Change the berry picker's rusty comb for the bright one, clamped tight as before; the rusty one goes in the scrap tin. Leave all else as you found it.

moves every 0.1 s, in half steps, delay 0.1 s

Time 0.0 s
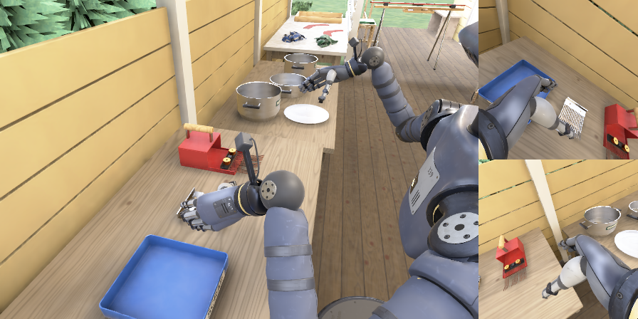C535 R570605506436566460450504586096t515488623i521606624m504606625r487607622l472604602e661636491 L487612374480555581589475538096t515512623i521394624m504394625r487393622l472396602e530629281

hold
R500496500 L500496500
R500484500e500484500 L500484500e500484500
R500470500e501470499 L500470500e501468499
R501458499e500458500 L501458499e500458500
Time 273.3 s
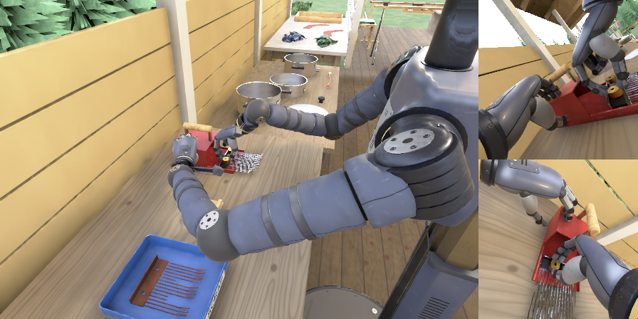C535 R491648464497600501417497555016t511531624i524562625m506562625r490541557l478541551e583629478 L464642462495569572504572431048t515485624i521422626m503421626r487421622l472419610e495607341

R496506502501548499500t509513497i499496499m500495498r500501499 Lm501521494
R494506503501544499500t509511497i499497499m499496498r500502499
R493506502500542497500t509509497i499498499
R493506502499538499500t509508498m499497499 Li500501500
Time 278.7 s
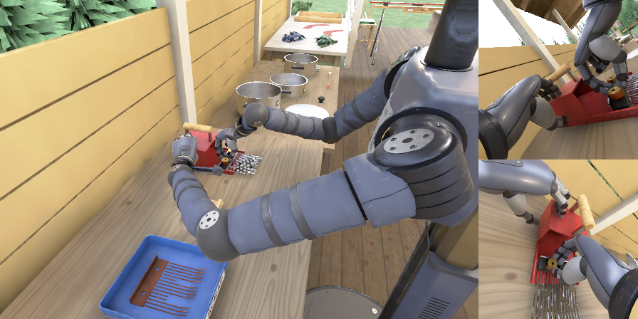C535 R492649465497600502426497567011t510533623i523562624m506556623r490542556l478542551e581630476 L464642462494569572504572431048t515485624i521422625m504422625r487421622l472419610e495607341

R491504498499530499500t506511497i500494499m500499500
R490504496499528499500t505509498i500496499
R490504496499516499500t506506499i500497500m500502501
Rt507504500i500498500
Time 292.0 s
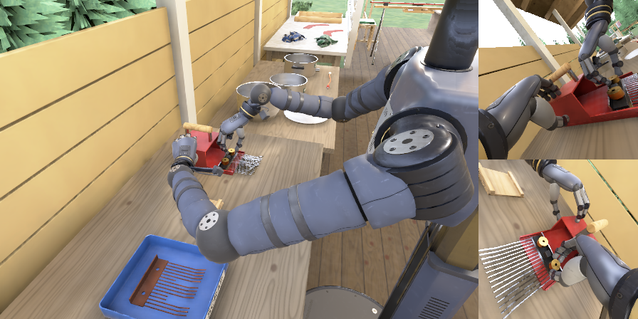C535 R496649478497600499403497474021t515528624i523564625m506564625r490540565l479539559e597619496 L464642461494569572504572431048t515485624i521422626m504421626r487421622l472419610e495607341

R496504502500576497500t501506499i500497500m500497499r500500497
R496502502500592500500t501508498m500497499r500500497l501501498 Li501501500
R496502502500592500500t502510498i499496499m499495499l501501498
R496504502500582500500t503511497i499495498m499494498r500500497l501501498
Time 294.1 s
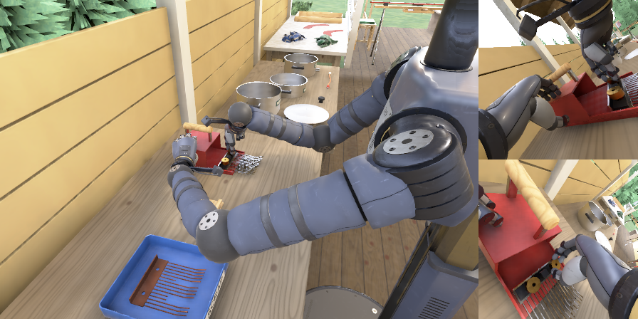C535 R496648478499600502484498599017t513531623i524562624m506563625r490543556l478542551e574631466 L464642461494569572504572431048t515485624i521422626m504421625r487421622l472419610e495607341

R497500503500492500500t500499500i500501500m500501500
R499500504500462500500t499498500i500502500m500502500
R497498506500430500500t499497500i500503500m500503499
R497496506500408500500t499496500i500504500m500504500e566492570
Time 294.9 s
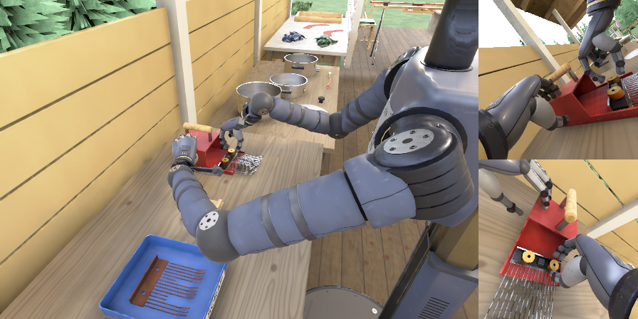C535 R496647478498600501405498533031t514524624i524570625m506571625r490541560l478540554e593626488 L464642462495569572504572431048t515485624i522422625m504422625r487421622l472419610e495607341

R496500504499398501500t501499500r500500504l500500503
R495500506497418503500r500500502l500500502
R493502505496444502500r500500502
R494502503497470500500r500500502 Lm501517497
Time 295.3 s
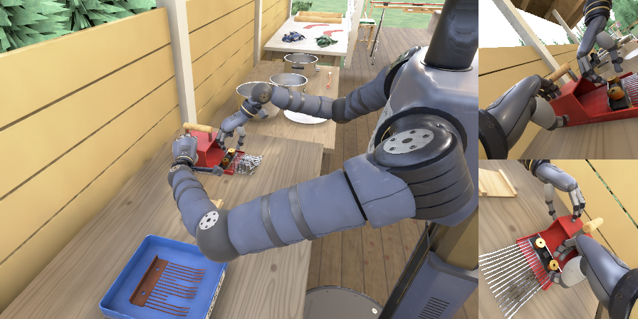C535 R496647478498600499404498472033t515523624i524570625m506571625r490541564l478540558e596618497 L464642462494569572504572431048t515485624i521422625m503422625r487421622l472419610e495607341

Ri500501500l500500501
Rr500499501
Lm501517497
R497506503t500503500i500496500m500496500l501499501 Li499501501
R497512503500502500500t500504500i500495500m500495500
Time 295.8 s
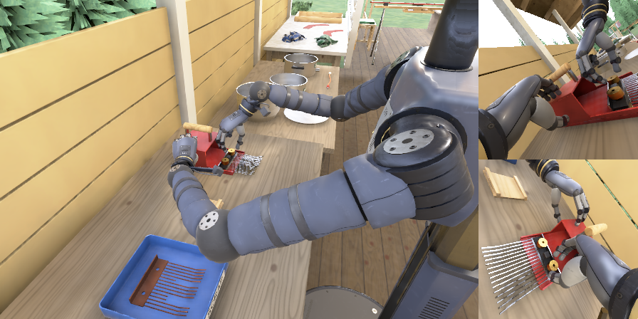C535 R496647478497600499405497468033t515523624i524571625m506571625r490540566l478540559e595617497 L464642462494569572504572431048t515485624i521422625m504422625r487421622l472419610e495607341

R496516502500504500500i500495500 Li499501500
R496514502501506499500t500503500i500495500m500495500
Rt500503500
R496504504499504499500t500503500 Li500501500
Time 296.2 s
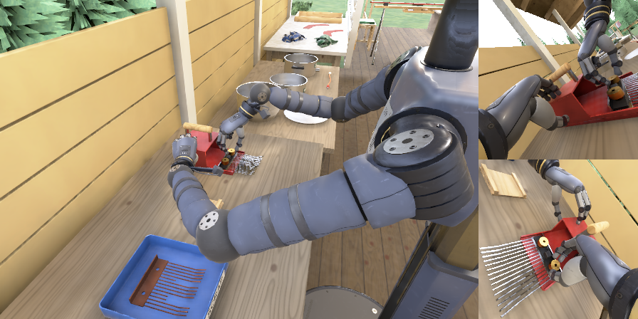C535 R496649478498600500404498471022t515527624i524564625m506564625r490540566l479539560e596618496 L464642461494569572504572431048t515485624i521422626m504422625r487421622l472419610e495607341

R496504504499506499500t501500500m500499500
R497504503t501505499i499497499m500497499r500501499l500500499
R497504503500508500500t501509498i499495499m500495498r500500497l500500497
R497504503500524500500t501511497i499494498l501500497
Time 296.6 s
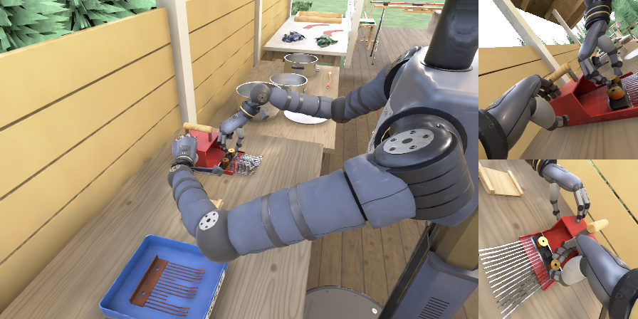C535 R496649478498600499403498474020t515528624i524563625m506563625r490540565l479539559e596619496 L464642461494569572504572431048t515485624i521421626m504421625r487421622l472419610e495607341

R497504503500542500500t501512497i499493498m500494498r500500497
R497504503500554500500m500494498r500500497l501501498 Li501501500
R494502503500560500500t504512497m500493497l500500498
R494502503500558500500t505510498m500494498r500500497l500500498
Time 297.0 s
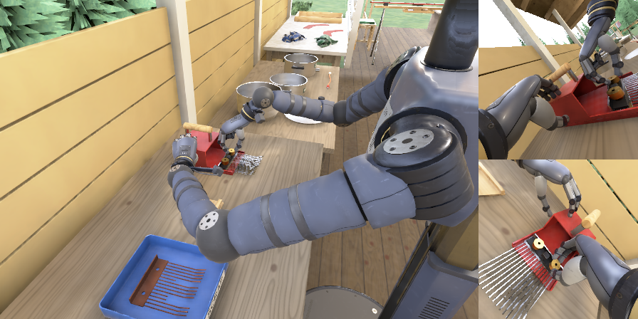C535 R496649478497600500400497507018t512530624i524562625m506563625r490540562l479540556e596623492 L464642461494569572504572431048t515485624i521421626m504421625r487421622l472419610e495607341

R496504502500554500500t507512497m500493497r500500497l500500498 Li500502499
R496504502499548499500t508513496l500501498
R496504502499542499500t509514496r500501498l500501498
R496504502501540499500t508513497l500501498
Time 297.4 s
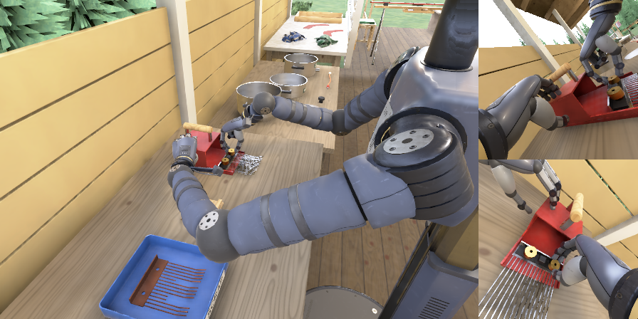C535 R496648478497600500410497544017t512530624i524561625m507563625r490540559l479540553e592628485 L464642461494569572504572431048t515485624i521422625m504421625r487421622l472419610e495607341

R496506502501538499500m499492497r500501498
R496506502499534499500 Lm501517496
R497506503499532499500
R496508504500530497500t507507498i499497499m500495498r499502500l500501500 Li499501500
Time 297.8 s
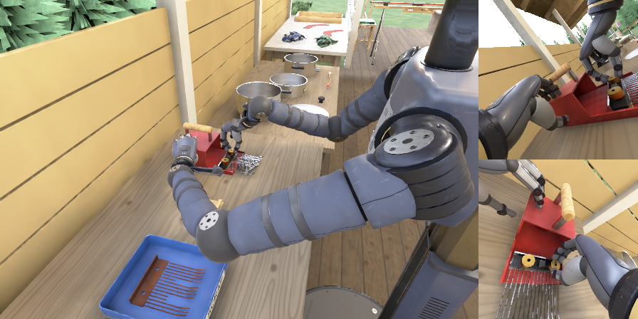C535 R496648478497600501426497567015t513531623i524561625m506562625r491541557l478541551e588630479 L464642461494569572504572431048t515485624i521422625m504421625r487421622l472419610e495607341

R496510502500526497500t506504499i499498500m500497499r499501501l500500501 Li499501501
R496512502499516499500t501503499m500498499l500500502
Rt500502500r500500501
Rt500500501m500498499l501500500 Li500501500m501518497
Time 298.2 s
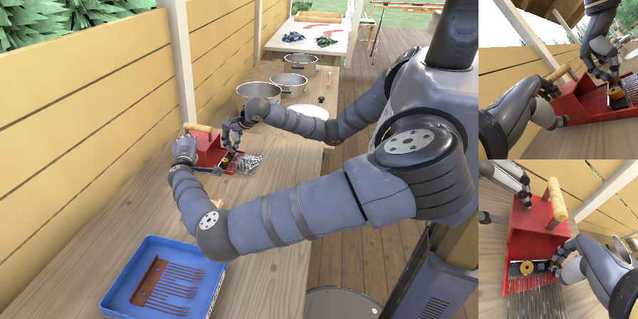C535 R496647478497600502438497578010t515535622i523558625m506561625r490542558l478541553e585631477 L464642461494569572504572431048t515485624i521422626m504421625r487421622l472419610e495607341

Rt500501500l501500500
hold
R496514502500498497500t500495501i501506501m500503500r500500502l501500501
R496512502500496497500t500484502i501516501m500514501r500500504l501498503
R496506502t500477502i501523501m500521501r500499504l500498506
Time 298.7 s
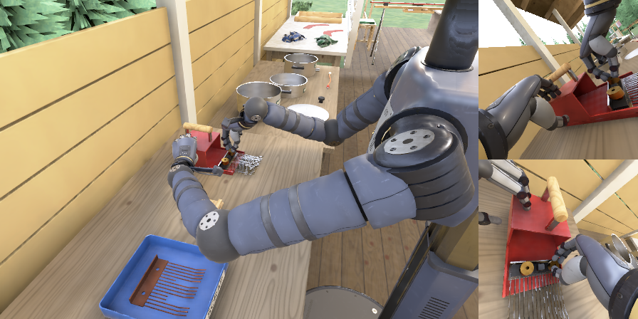C535 R496647478498600502437497578015t515534622i524565625m506565625r490542560l479541554e585631477 L464642461494569572504572431049t515485624i521421626m504421625r487421622l472419610e495607341

R499500501499500499500t500474502i500518500m500518501l500499505
R507482504500500500500m500510500r500500502
R516466509501496501500t500495500r500500502l500500502e508490518 Li501502499
R523456516506486505500r500500502e527488533 L500524503
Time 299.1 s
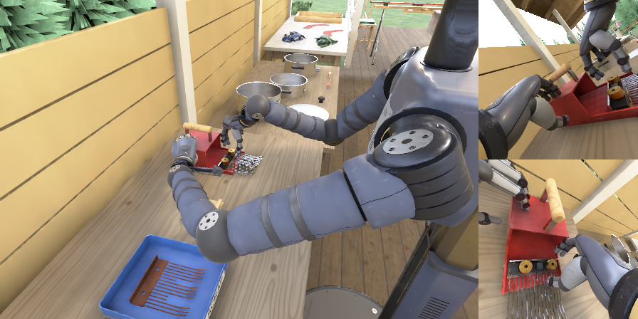C535 R498643478497600502437497577058t515510624i524582626m506583626r490541563l479539559e585630478 L464642461495569572504572431048t515485624i521421625m505421625r487421622l472419610e495607341

R528454526509476511500r500500502e550488543 L499516501491502498500m500519496
R530454536515464519500 L500500500
R530452544519456523500r500499501 L500486497493502499500i499500500
R530448555521458527500r500499501 L499472486496500499500i499499501
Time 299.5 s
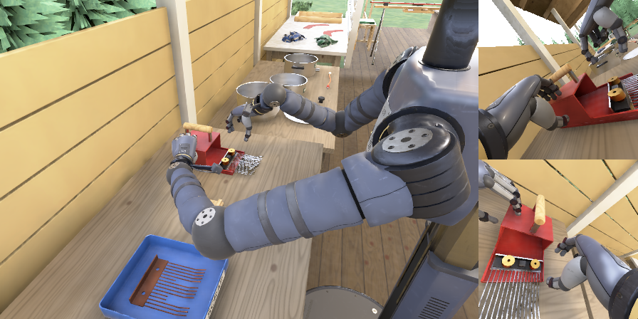C535 R504632486483598511421479558057t515510624i524582625m506583626r490541565l478539560e601626490 L464640462496571570504570429042t515485624i522423625m504432624r487421622l472419610e493603340

R529446565521468530500 L502464472496494499500m500505499
R528446570518478530500 L504460460496486499500m500490502
R527450568514484529500 L508466453496482499500m500485503
R519460553511490524500 L508470447496478499500m500486503
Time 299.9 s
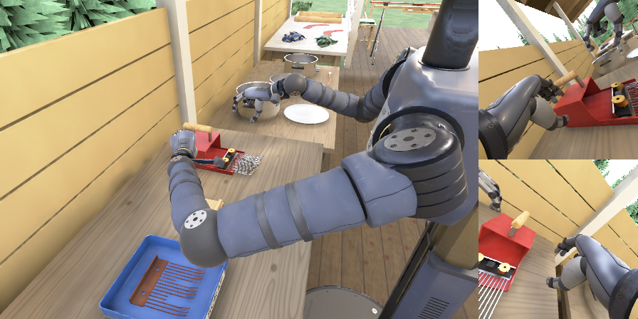C535 R509620501458589518419455537057t515510624i524582625m506583626r490540566l478539560e623616499 L464632453490573567511568428044t515485624i521422626m504430624r487421622l472419610e490597329

R511474538508496515500 L508472444496476499500
R505486521505498507500 L506472443496476499500
R502496510 L506472443497478500500
R500500503500500503500 L509474446497478500500e505482447
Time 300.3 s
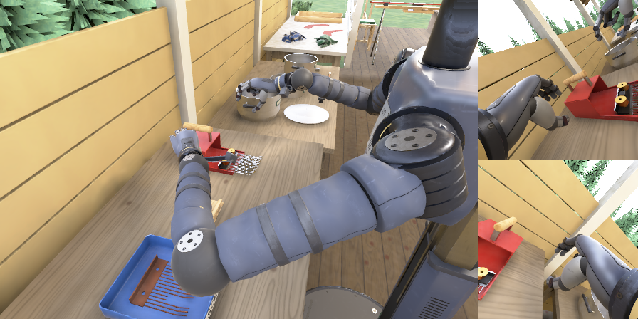C535 R510616507452585520422448533057t515510624i524582625m506583626r490540566l478539560e629613501 L465626441478575562524566429047t515485624i521422626m504422626r487421622l472419610e491594315

L508476450497478497500
R500500500500500500500 L506480462497484497500
L503486476497490500500
L502494489
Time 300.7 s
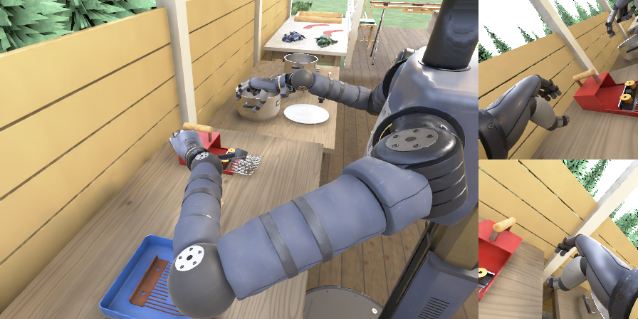C535 R510616507451585520422447533057t515510624i524582625m506583626r490540566l478539560e629613501 L467621432471577558534564431047t515485624i521422626m504422626r487421622l472419610e492590308

L501498496500498500500
hold
hold
hold
hold
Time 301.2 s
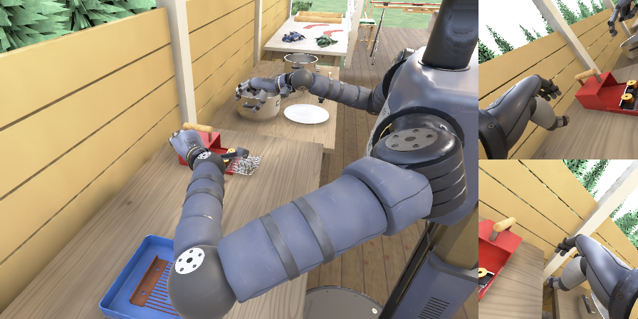C535 R510616507451585520422447533057t515510624i524582625m506583626r490540566l478539560e629613501 L467621431471577557535564432047t515485624i521422626m504422626r487421622l472419610e492590307

R501500499
R504498496
hold
hold
hold
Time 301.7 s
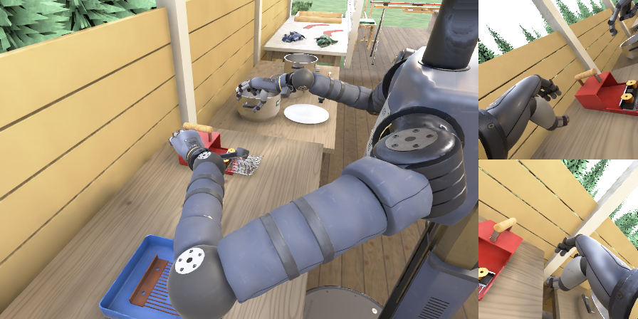C535 R511616506451585520422447533057t515510624i524582625m506583626r490540566l478539560e629613501 L467621431471577557535564432047t515485624i521422626m504422626r487421622l472419610e492590307

hold
hold
R500498500
hold
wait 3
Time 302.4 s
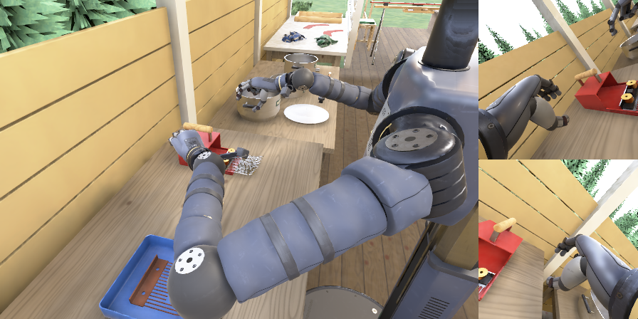C535 R511616506451585520422447533057t515510624i524582625m506583626r490540566l478539560e629613501 L467621431471577557535564432047t515485624i521422626m504422626r487421622l472419610e492590307

hold
hold
hold
hold
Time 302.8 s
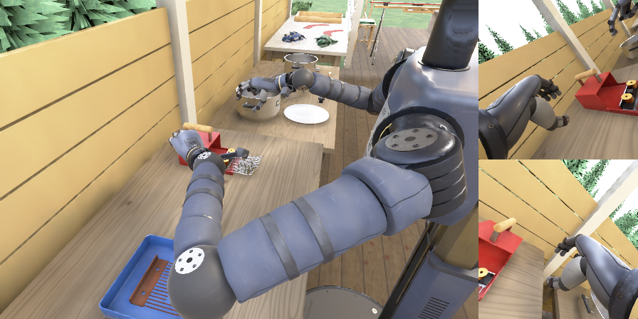C535 R511616506451585520422447533057t515510624i524582625m506583626r490540566l478539560e629613501 L467621431471577557535564432047t515485624i521422626m504422626r487421622l472419610e492590307

hold
hold
hold
hold
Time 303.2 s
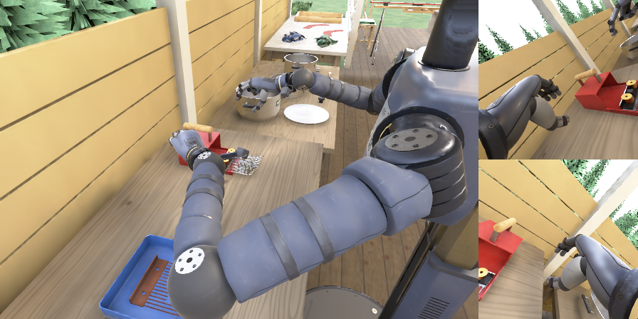C535 R511616506451585520422447533057t515510624i524582625m506583626r490540566l478539560e629613501 L467621431471577557535564432047t515485624i521422626m504422626r487421622l472419610e492590307

done
